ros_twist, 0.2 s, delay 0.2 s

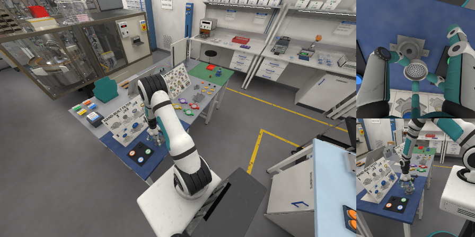R 535 -105 78, 1 0 -100, 54 84 1, 48, tips 0 -33 135, 96 -31 141, 19 26 133, -19 25 133, -96 -31 141. Base. Camera -1 132 962, 47 -45 -76, -69 -73 0

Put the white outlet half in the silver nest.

twist: {linear: {x: -0.009, y: -0.017, z: -0.002}, angular: {x: 0.00, y: 0.00, z: 0.00}}
gripper: {position: 0.044}
thumb: {thumb_x: 0.000, thumb_y: 0.000, thumb_z: 0.000}
index: {index_x: 0.000, index_y: 0.000, index_z: 0.000}
middle: {middle_x: 0.000, middle_y: 0.000, middle_z: 0.000}
ring: {ring_x: 0.000, ring_y: 0.000, ring_z: 0.000}
little: {little_x: 0.000, little_y: 0.000, little_z: 0.000}
cmd_vel: {linear: {x: 0.000, y: 0.000}, angular: {z: 0.00}}
